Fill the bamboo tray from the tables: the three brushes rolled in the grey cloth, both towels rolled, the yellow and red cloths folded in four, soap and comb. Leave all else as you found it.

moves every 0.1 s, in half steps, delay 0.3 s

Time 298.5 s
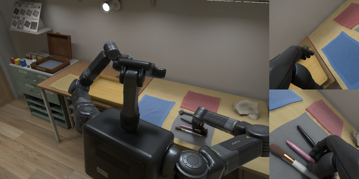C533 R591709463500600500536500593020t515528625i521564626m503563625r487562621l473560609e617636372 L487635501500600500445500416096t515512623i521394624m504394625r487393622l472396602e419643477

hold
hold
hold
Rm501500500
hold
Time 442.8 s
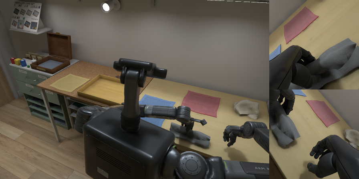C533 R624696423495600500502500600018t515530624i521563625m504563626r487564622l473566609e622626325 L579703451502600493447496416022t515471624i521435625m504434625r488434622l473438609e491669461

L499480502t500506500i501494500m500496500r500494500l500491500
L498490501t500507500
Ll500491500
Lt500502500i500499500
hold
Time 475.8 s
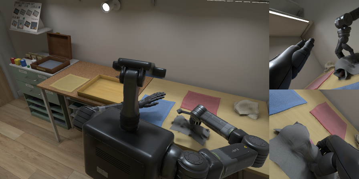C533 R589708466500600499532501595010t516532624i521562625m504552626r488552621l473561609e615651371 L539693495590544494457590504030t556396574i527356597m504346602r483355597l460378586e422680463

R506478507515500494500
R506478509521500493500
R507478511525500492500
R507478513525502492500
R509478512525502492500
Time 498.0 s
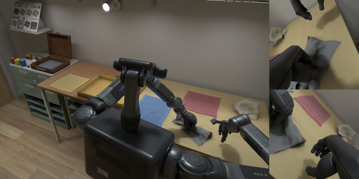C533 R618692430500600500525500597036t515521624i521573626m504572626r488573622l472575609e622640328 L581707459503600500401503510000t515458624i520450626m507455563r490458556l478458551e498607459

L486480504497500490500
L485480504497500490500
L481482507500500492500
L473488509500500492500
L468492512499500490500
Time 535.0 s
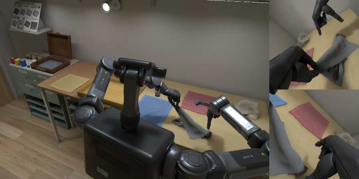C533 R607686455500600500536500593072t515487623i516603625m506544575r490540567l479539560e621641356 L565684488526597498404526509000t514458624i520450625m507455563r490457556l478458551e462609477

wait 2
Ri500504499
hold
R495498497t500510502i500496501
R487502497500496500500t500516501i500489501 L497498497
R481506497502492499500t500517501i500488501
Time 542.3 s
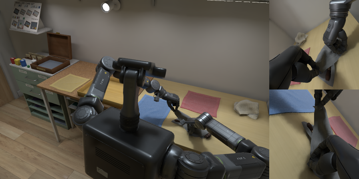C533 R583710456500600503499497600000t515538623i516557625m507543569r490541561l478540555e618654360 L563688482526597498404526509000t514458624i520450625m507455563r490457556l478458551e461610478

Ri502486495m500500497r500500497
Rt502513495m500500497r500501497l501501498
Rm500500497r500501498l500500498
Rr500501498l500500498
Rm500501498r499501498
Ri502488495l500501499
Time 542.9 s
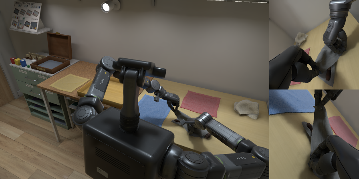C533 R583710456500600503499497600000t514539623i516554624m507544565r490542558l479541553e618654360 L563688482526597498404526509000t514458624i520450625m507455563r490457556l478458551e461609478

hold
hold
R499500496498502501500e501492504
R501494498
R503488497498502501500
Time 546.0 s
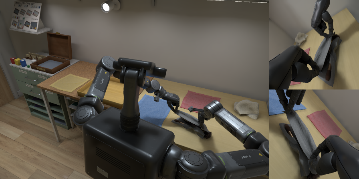C533 R596692455500600499516500599000t513541622i517553624m507545563r490543556l478542551e621644358 L564688483526597498404526509000t514458624i520450625m507455563r490457556l478458551e461609478

R515480519 L512488522
R515482519502504499500 L512488522
R517482518502504499500e498488515 L512490522
R517484516500506500500 L512490522
R517482516 L512488522
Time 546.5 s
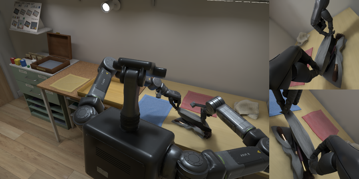C533 R600689460500600500519500598000t513541622i517553624m507545563r490543556l478542551e620643360 L567686488526597498404526509000t514458624i520450625m507455563r490457556l478458551e464610478

R515482519500504500500 L512486522
R515480519500504500500 L511488520
R515482519499506498500 L512490522
R517492518 L512496522
R516504521498504501500 L510504522
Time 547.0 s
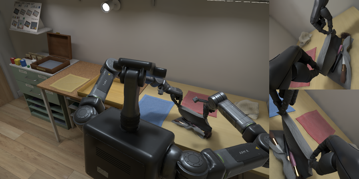C533 R604685465499600500523500597000t513541622i517553624m507545563r490543556l478542551e619640364 L570684493526597497404526509000t514458624i520450625m507455563r490457556l478458551e467612477

R518510520496504501500 L512510522
R516510523496504501500 L512510522
R516510521498504501500 L512510524
R516510521498504501500 L512508524
R518508520498504499500 L514508521
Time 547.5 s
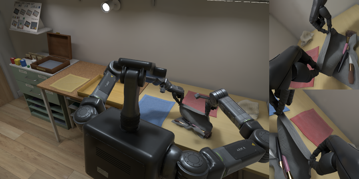C533 R609685470499600498526502596000t512541622i517553624m507545563r490543556l478542551e618640369 L574684499526597497404526509000t513458624i520450625m507455563r490457556l478458551e471616477

R518508522496504499500 L512508522
R518508522 L512508522
R516510523496504501500 L512510524
R516510523496504501500i502488495 L512508522
R516510523496504501500 L512510522
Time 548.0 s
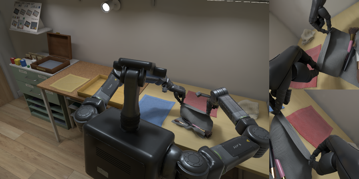C533 R613688476498600495529505595000t512541622i517553624m507545563r490543556l478542551e615641375 L578687504526597497404526509000t513458624i520450626m507455563r490457556l478458551e477622476

R518508522498504499500 L512508524
R517508518498504499500 L509510520
R509504512 L505504513
hold
hold
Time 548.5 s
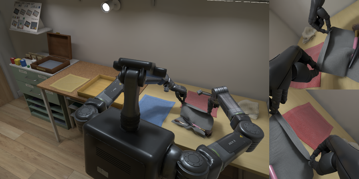C533 R618691482497600492533509594000t512541622i517553624m507545563r490543556l478542551e610642384 L582691511526597497404526509000t513458624i520450626m507455563r490457556l478458551e486631473

hold
hold
hold
R505506503502500499500e495498505 L501506504501494496500
R510514506504500499500 L506514507502488491500
R513520509506500498500 L509520510501484489500
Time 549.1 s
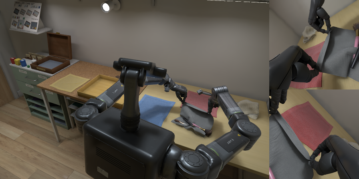C533 R619691483497600492533509594000t511541622i517553624m507545563r490543556l478542551e609642385 L583691511526597497404526509000t513458624i520450626m507455563r490457556l478458551e487632473

R513522509505500497500 L509520510501484489500
R513520511505500497500 L509520510501484489500
R513520511505500497500 L509518510501484489500
R511520512508500498500 L509520510501484489500
R513520509508500498500 L508520508501484487500
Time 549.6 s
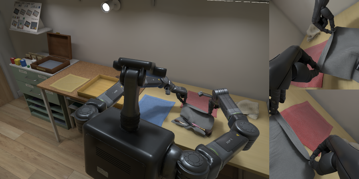C533 R621695485498600495533506594000t511541622i517553624m507545563r490543556l478542551e608643385 L585695513532595500405532501000t513458624i520450625m507455563r490457556l478458551e486635473

R513522509506500498500 L508520508503484487500
R511522510505500497500 L509520510503484489500
R511520510505500497500 L509520510501486489500
R511520510505500497500 L511518510501486489500
R513520511506500498500 L510520508501484489500
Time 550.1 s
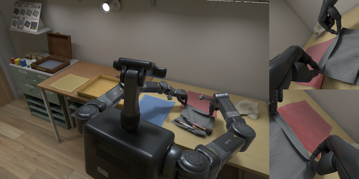C533 R625702488500600500533500594000t511541622i517553624m507545563r490543556l478542551e606648388 L589701516541591507410542488000t513458624i520450625m507455563r490457556l478458551e485643473

R511520510506500498500 L510518508501484489500
R506512507 L505510505
L501502502501496496500
hold
L495498497
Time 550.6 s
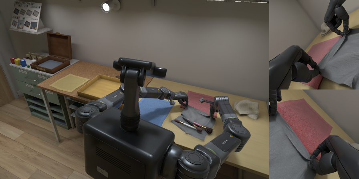C533 R628707491501600504533496594000t512541622i517553624m507545563r490543556l478542551e604650390 L592705519547587512415549478000t513458624i520450625m507455563r490457556l478458551e486649471

hold
hold
hold
hold
R497496497 L497496497
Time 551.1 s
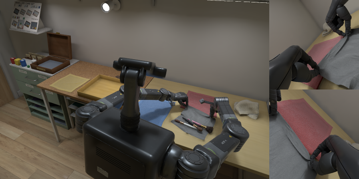C533 R628708492501600504533495594000t512541622i517552624m507545563r490543556l478542551e603651390 L592706519548587513417550477000t513458624i520450625m507455563r490457556l478458551e486651471

hold
R499496496
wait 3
Rt505509497i502491496r500500501 Lt503486494i500515493m500500501r500500501
Rt504499500i500501499m500500503r500499504l500500502 Lt503498498i499504497m500501505r500500503l501502502
Rt504488502i499513501m500497507r500498508l501497505 Lt503512500i498488500m499499507r500502508l501503505
Rt504484502i498516501m500499506r500499506l501497507 Lt503517501i497482500m499501510r500501506l501502508
Rt501485502i498516502 Lt504517501i497480500l500501506
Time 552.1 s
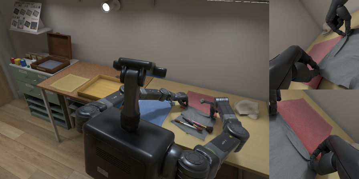C533 R628708491501600505533495594000t512541622i517553624m507545563r490543556l478542551e603651390 L592706519548587513417550477000t512458624i518450625m507455563r490458556l478458551e485651471

Rt500492501i499507501m500500502r500500502l500500504 Lt501510500i498489500m500500502r500500502
Rm500500502r500500502l500500502 Lt500503500i499497500m500500501r500500502
hold
Rm499500502r500500502 Lr500500502
Rm499500502r500499501 Lt500499500r500501501
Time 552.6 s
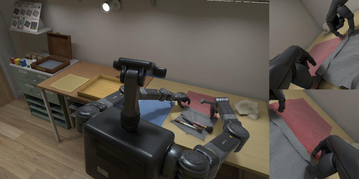C533 R629708491502600504533495594017t515525624i515570625m507544570r490541563l479539558e603651390 L592706519548587513417550477017t516475624i515431625m506456573r490459563l478461559e485651471

Rm500500502
Rm500500502
hold
R498494499 L497494497
R498484499 L495486497
R497474497 L494476500
R499468496 L492470500
R499468496 L491470498
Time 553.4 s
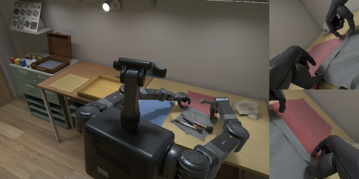C533 R628707491502600504533495594017t515524625i515570625m506543574r490540566l478539560e603651390 L592706519548587513417550477016t515475624i515431625m506457574r490460566l478461559e485651471

R498466499 L491472498
R495468497 L488472495
R489472480500506500500 L475474482499502504500
R478478462498512501500e532484463 L456476466498504507500
R471478452498516501500e534484456 L445478454498504509500
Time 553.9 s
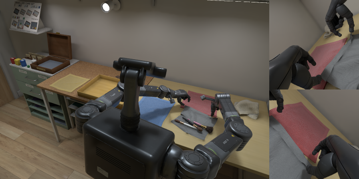C533 R628700491502600505533495594017t515524625i515570625m506543574r490540566l478539560e605648389 L591700519548586513417550477016t515475624i515431625m506457574r490460566l478461559e482646474

R469480450498516501500e529486460 L441480449498504509500
R469480452499514502500e523490463 L444480452498504509500
R469482452497514503500 L444482452496506509500
R470480454496514501500 L445480454496506509500
R469482452496516501500 L444480452498504509500
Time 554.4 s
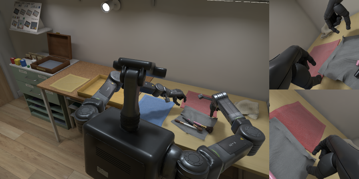C533 R623695482502600504543496590017t515524625i515570625m506543574r490540566l478539560e612644380 L580695510544589512413545478016t515475624i515431625m506457574r490460566l478461559e471632479

R469482452496516501500 L444480452498504509500
R469482452499516502500 L446480452498504509500
R470480454498514501500 L447480454498506509500
R474482455496514501500e510488481 L449482455498504509500
R482486472e506488490 L465488470497504505500
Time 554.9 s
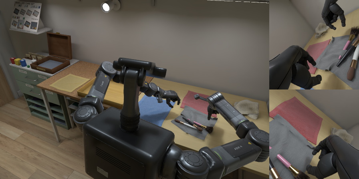C533 R615691471501600501554499584017t515524625i515570625m506543574r490540566l478539560e616642372 L566691499537592508410538481016t515475624i515431625m506457574r490460566l478461559e460618480

R493494487 L484494488
hold
R498498501500500500500
hold
hold
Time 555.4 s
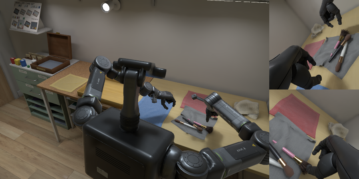C533 R611689464500600500560500580017t515524625i515570625m506543574r490540566l478539560e618640367 L557688492534594506408534483016t515475624i515431625m506457574r490460566l478461559e453609479

R499498498
hold
hold
R500500500
L499498498
hold
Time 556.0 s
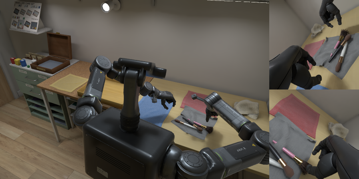C533 R611689464500600500560500580017t515524625i515570625m506543574r490540566l478539560e618640367 L557688492534594506408534483016t515475624i515431625m506457574r490460566l478461559e453609479

hold
Rt500499500i500502500m500500501
Rt500492502i500511502m499501512r500499505l501500501
Rt500479501i501522501m499510532r500501525l502497513
Rt500469499i502529499m498538547r497526550l499509538
Rt500472497i504525497m499560539r497560550l493540547
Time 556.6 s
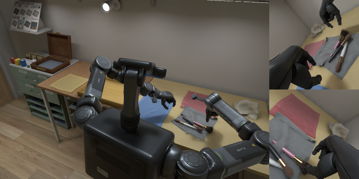C533 R611689464500600500560500580020t515522625i515573626m506543576r490540567l479539560e618640368 L557688492534594506408534483016t515475624i515431625m506457574r490460566l478461559e453609479

Rt500482497i504515498m499554520r497560531l491565530
Rr501538509l494556506
Ri502502499m500511499r501516498l498528495
Ri501501500r501509498l501508496
R498500499t500505501i501491501m500494499r500498498l501482505
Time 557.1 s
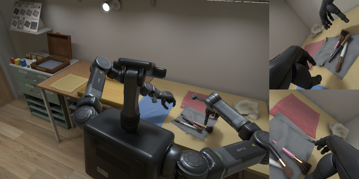C533 R611689464500600500560500580096t515489623i520604624m504601626r487595623l472585609e618640368 L557688492534594506408534483016t515475624i515431625m506457574r490460566l478461559e453609479

R495502503502502499500t500510501i500484501m500488500r500490499l501494503
R491506506t500513501i500485501m500488500r500488500l500496502
R491508506501504498500t500513500i500489500m500487500r500488500l500499501
R491508506501504498500t500512500i500488500m500488500r500487500l500490502
R491508506503504497500t500512500i500488500m500488500r500488500l500485501
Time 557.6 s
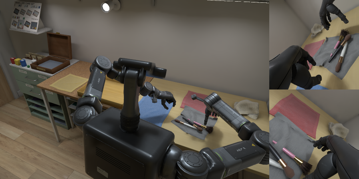C533 R611689465500600501561499579085t515495624i521593625m504598625r488596621l472592608e618641368 L557688492534594506408534483016t515475624i515431625m506457574r490460566l478461559e453609479

R492508508t500512500i500488500m500488500r500488500l500487500
R492508508503502497500t500511500i500488500m500488500r500488500l500490500
R492506508t500510500i500495500m500488500r500490500l500495500
R491508506503504497500t500509500i500495500m500495500r500495500l500496500
R493508506t500503500m500496500r500497500
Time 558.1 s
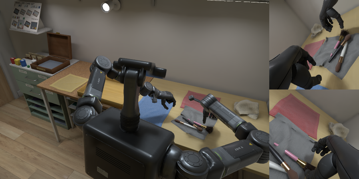C533 R609692467502600502563497578045t515515624i521574625m504578625r488576622l472576609e617643371 L557688492534594506408534483016t515475624i515431625m506457574r490460566l478461559e453609479

R491508506502504499500t500503500m500498500
R492506508504504499500i500498500
R492508508t500507498i500496499m500497499
R491508506503502497500t500501500i501500500m500499500
R493508506501502498500i500501500
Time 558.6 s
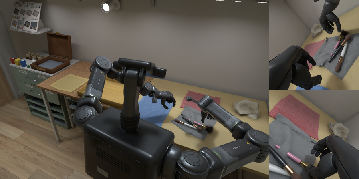C533 R607695469504600504565494575031t515523624i521569625m504570625r488570622l472572609e615644373 L557688492534594506408534483016t515475624i515431625m506457574r490460566l478461559e453609479

R491508506501504498500t500498501m500501501
R492508508501504498500m500501500
R492508508503504497500
R493508506
R493508504
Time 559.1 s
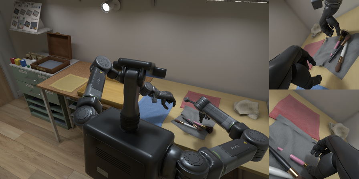C533 R606697471506600506567492574030t515524624i521569625m504569625r488570621l472572609e614646375 L557688492534594506408534483016t515475624i515431625m506457574r490460566l478461559e453609479

R495512503502502499500
R496516501
R498518499
R499516498e497502503
R498516501
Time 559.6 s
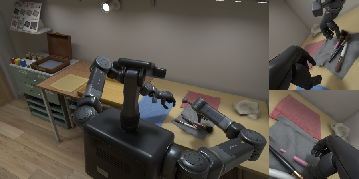C533 R604701473507599507568490572030t515524624i521569625m504570625r488570621l472572609e613648377 L557688492534594506408534483016t515475624i515431625m506457574r490460566l478461559e453609479

R498514501
R498518499
R498516501
R498518501
R498516501
